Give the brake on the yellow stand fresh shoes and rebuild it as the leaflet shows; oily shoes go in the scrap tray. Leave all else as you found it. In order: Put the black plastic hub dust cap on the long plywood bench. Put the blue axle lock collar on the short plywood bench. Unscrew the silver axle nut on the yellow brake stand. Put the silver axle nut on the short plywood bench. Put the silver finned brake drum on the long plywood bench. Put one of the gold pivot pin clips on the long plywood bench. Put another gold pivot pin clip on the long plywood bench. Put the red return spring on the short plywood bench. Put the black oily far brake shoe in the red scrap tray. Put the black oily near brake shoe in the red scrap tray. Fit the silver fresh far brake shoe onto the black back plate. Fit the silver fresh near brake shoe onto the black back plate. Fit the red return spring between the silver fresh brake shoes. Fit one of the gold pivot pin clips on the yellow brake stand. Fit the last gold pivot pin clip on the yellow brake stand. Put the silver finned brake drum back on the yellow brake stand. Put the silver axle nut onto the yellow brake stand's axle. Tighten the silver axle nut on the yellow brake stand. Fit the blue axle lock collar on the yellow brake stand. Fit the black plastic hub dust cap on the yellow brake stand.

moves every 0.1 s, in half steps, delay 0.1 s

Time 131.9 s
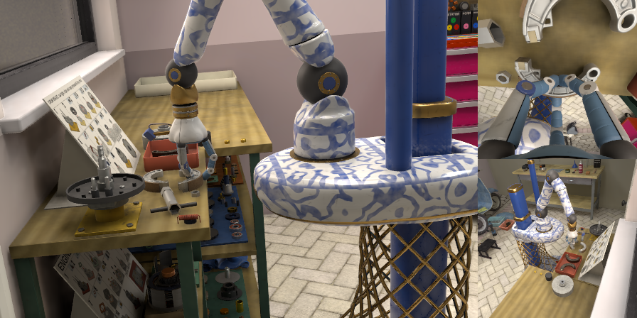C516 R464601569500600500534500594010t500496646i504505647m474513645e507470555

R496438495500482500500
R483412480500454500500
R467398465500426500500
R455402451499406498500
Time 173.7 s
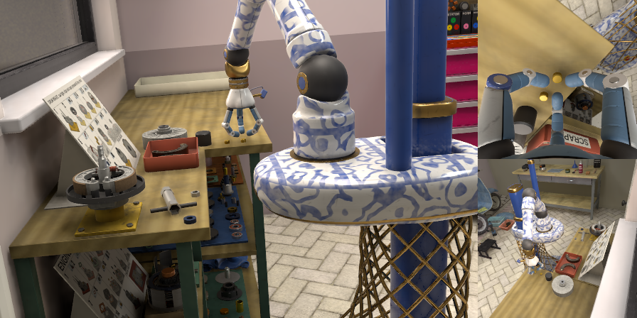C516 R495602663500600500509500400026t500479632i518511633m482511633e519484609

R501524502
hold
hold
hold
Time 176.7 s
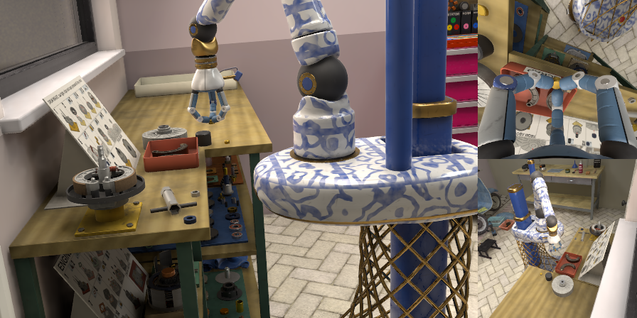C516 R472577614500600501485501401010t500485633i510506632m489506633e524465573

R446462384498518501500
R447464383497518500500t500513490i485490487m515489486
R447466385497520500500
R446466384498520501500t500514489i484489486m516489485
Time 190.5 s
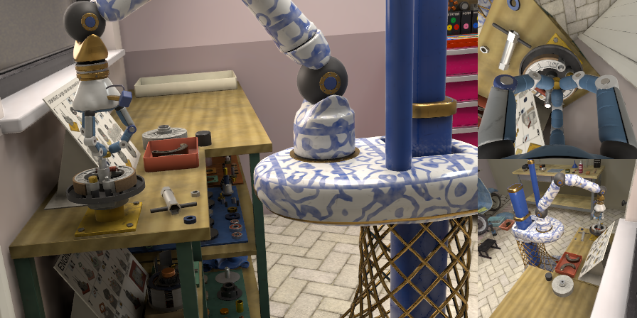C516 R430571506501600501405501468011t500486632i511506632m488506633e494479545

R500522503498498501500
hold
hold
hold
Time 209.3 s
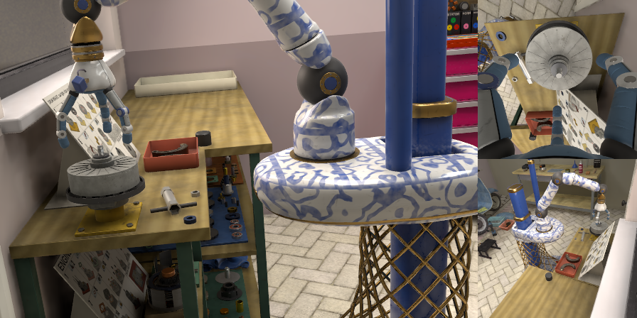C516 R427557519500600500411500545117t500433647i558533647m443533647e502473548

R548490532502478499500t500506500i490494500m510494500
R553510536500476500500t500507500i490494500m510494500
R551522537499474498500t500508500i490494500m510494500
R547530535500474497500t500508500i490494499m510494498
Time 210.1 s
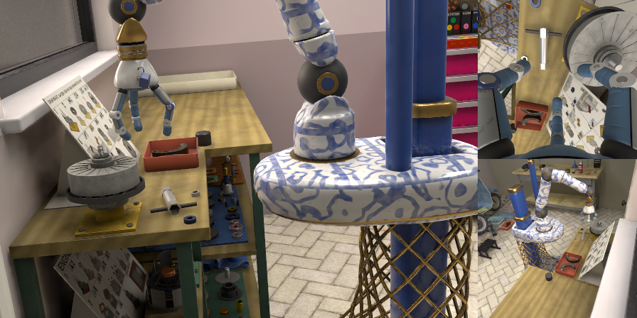C516 R447564533499600500400499509067t500450647i532518640m468518639e518466554

R540546528502470499500t500512491i491495495m510495495
R540546528500472500500t500512488i492496498m508496498
R539548526500472500500t500512490
R536550526500472500500t500510494i497498500m503498500
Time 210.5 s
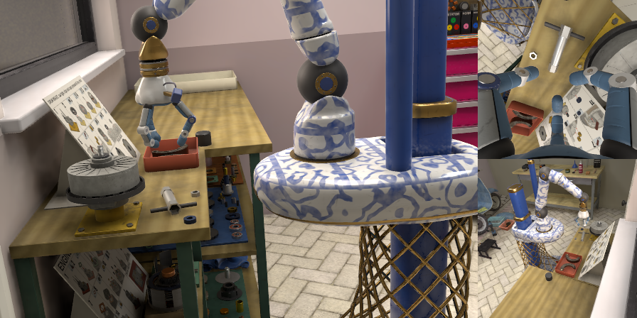C516 R456575539500600500401500487040t500465637i522513633m479513632e521465556

R535550524500474500500t500508497
R532552524502476499500t500505499
R530554521502478499500t500505500
R525554517500480500500t500497500i496498498m503498498
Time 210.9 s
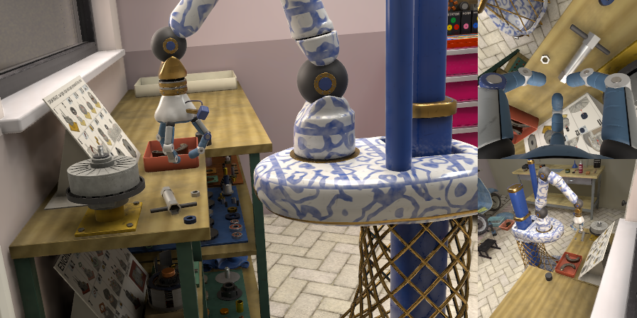C516 R463586544500600500405500468031t500475632i520511633m481511632e519466557

R521548515500484500500t500502500i499500500m499500500
R515544511500488500500m499500500
R509538506500490500500i502501501
R504530502
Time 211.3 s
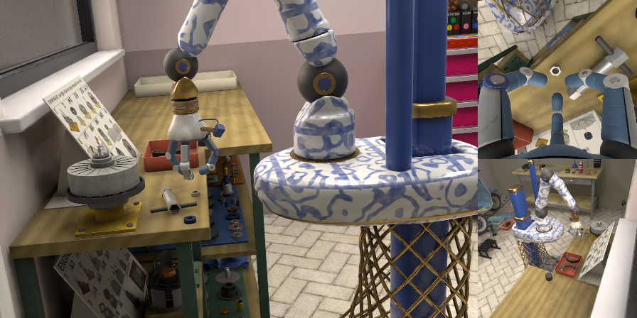C516 R467596547500600500409500458028t500477632i518511632m481511632e513468557

R500522500
R500512500
hold
hold
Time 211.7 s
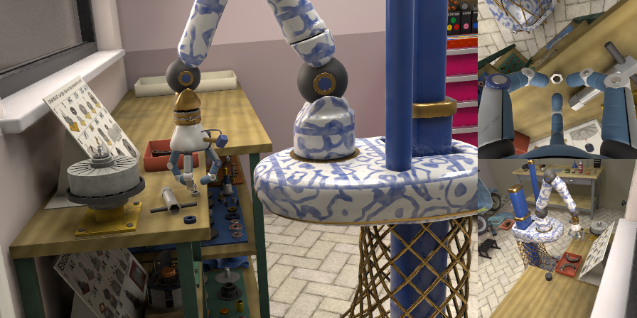C516 R468601547500600500410500456029t500477632i520511633m480511632e510469557

hold
R501520502500510500500
R501536502500518500500
R501528502500514500500
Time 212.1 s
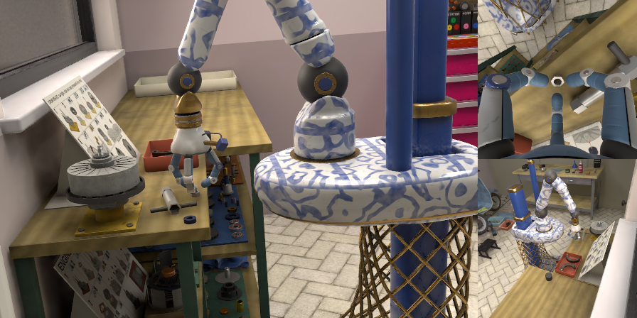C516 R468605547500600500407500462029t500477632i520511633m480511632e506471557

hold
hold
hold
Rt500503501i497499500m502499501
Rt500505501i495497500m504498501
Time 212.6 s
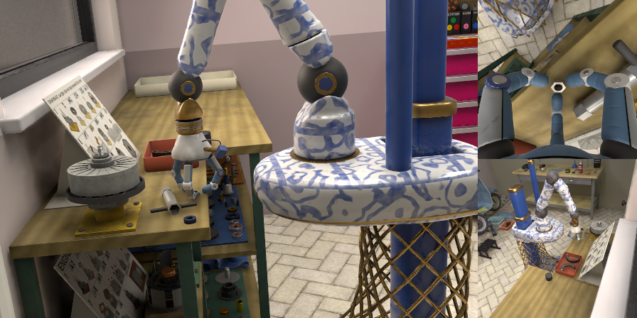C516 R468606547500600500406500465029t500478632i520511633m480511632e505471556

Rt500505500m504498500
Rt500504500i495497500m505498500
Rt500504500i495497500m505497500
Rt500504500i495497500
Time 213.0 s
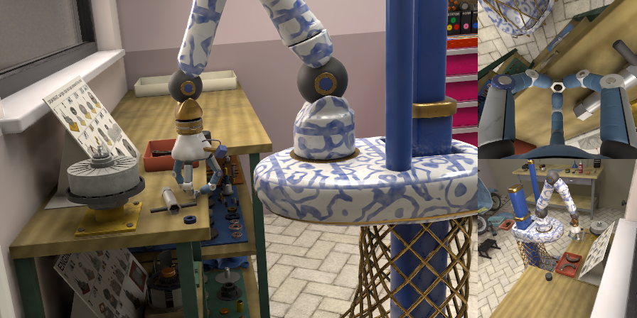C516 R468606547500600500407500465018t500483633i514508633m485509633e505471556

Rt500500499i499499499m501499499
Rt500502497i495497496m505497496
Rt500505495i491495493m509495493
Rt500508495i489494492m511494492
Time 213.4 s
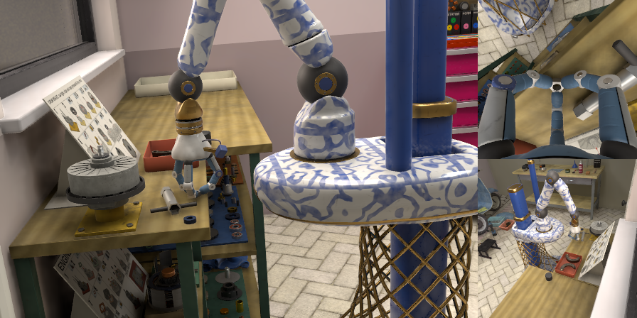C516 R468606547500600500407500465015t500484632i513507632m486507632e505471556

Rt500507496
hold
hold
R496470498500488500500
R491440494500470500500
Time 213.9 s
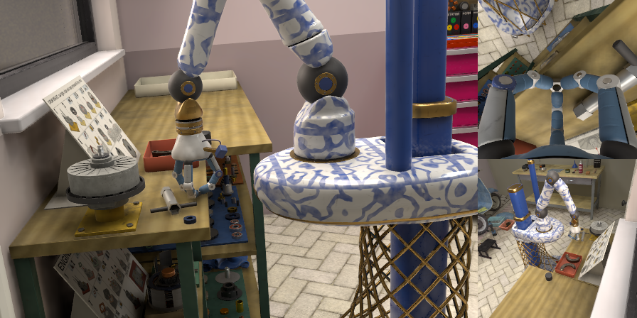C516 R468605547500600500407500463014t500485632i512507632m487507632e507470557

R481426487500442500500
R468426479499416498500
R461434474500404497500
R460440472502400499500
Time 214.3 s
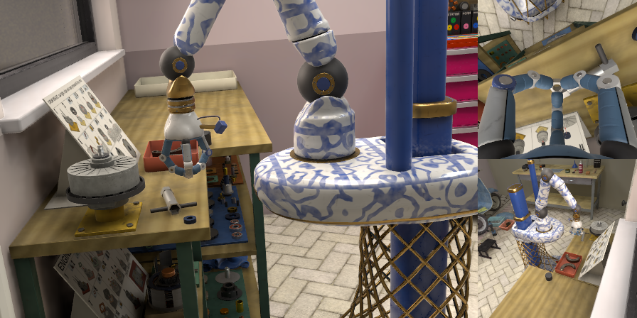C516 R463589544500600500435500424014t500485632i512507632m487507632e516467558

R459446470500398500500
R459452470499400498500
R459456470499400498500
R459458470500402500500
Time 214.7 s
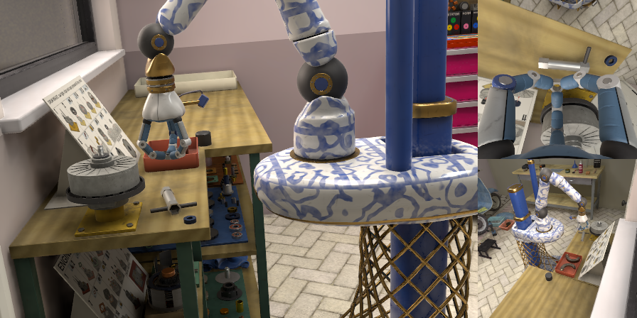C516 R454578538500600500504500400014t500485632i512507632m487507632e515467559

R459460470500400500500
R457462472500400500500
R456462470498400501500
R455462468498402501500
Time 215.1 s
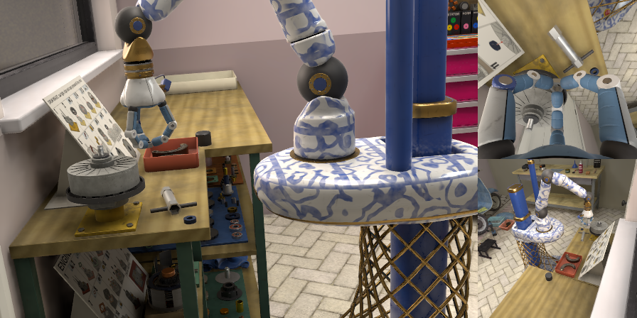C516 R445569531500600501571500430014t500485632i512507632m487507632e510469561

R450460465500400500500
R446462463500400500500
R440466457500402500500
R438476456500408500500
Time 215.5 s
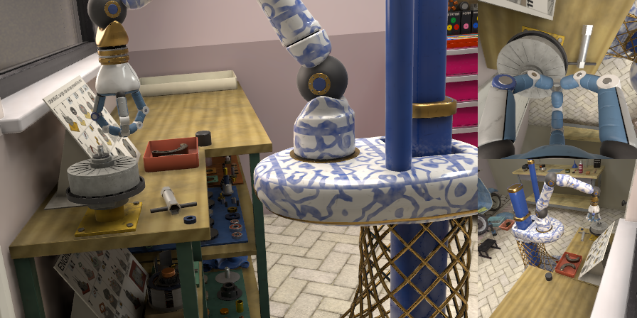C516 R434561523500600500600500497014t500485632i512507632m487507632e499475562

R455506468500436500500
R477532482500466500500
R494528495498486501500
R499510498
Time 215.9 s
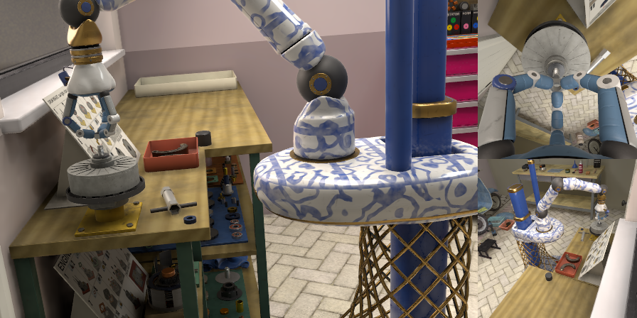C516 R426563518501600501593499537014t500485632i512507632m487507632e490481562

hold
hold
R501506502500504500500
R502510503500506500500
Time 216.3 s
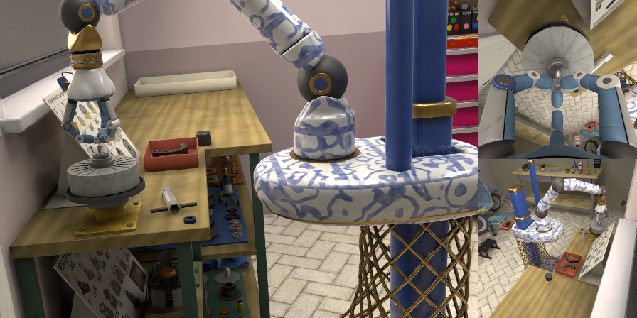C516 R425563518500600500593500537014t500485632i512507632m487507632e491481562

R501508502
hold
hold
hold
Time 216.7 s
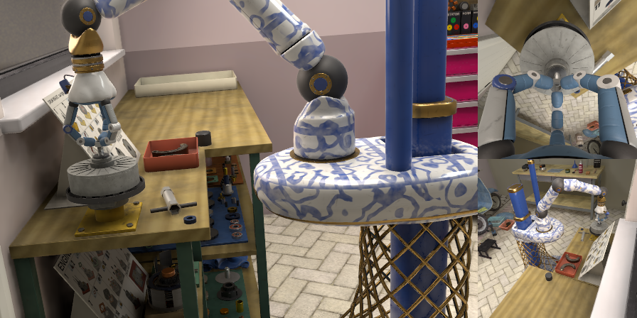C516 R426565518500600500594500535014t500485632i512507632m487507632e490481562

R500502500
R500506500
R501508502
R500508500
R500508500
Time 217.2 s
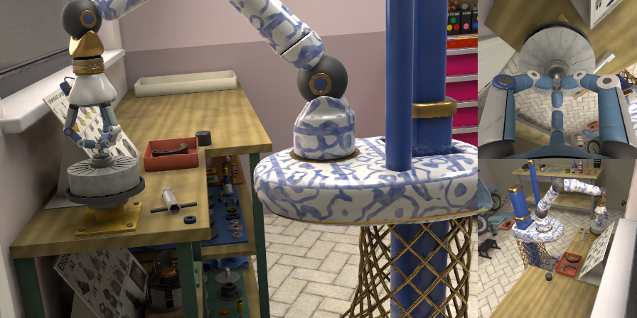C516 R426567518500600500594500535014t500485632i512507632m487507632e490481562

R500510500
R500510500
R500510500
R502510499
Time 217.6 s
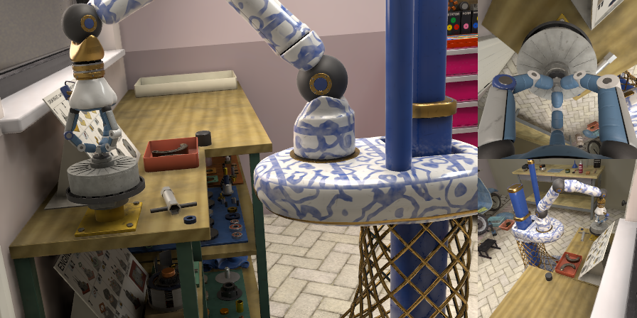C516 R426568518500600500594500535014t500485632i513507632m487507632e489481562

R500498500
hold
hold
hold
hold
